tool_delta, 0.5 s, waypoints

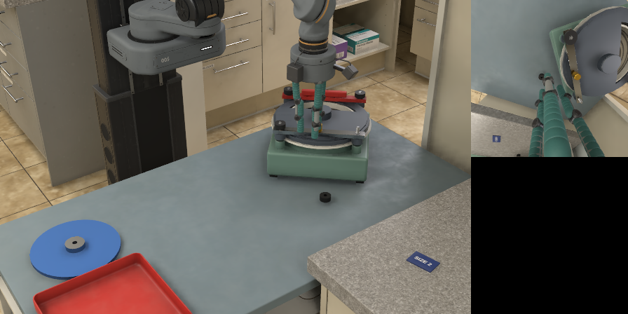R 151 814 1426, 0 100 0, -26 0 97, 34. Base. Camera 993, -2 53 85, 100 3 0

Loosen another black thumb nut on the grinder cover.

R539594493499500611500
